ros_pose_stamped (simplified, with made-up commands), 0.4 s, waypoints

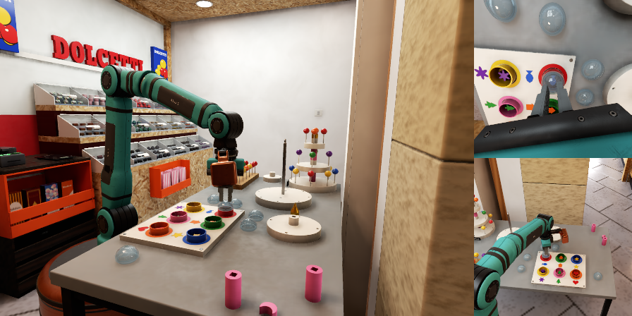R 655 65 850, 0 0 -100, 79 62 0, 16. Camera 1221 -545 1101, -64 75 -15, 76 65 1
pose: {position: {x: 0.6551, y: 0.0648, z: 0.8495}, orientation: {x: 0.438, y: 0.899, z: 0.000, w: 0.001}}
gripper: {position: 0.0158}

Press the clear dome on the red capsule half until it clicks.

pose: {position: {x: 0.6545, y: 0.0644, z: 0.8316}, orientation: {x: 0.438, y: 0.899, z: -0.001, w: 0.001}}
gripper: {position: 0.0159}
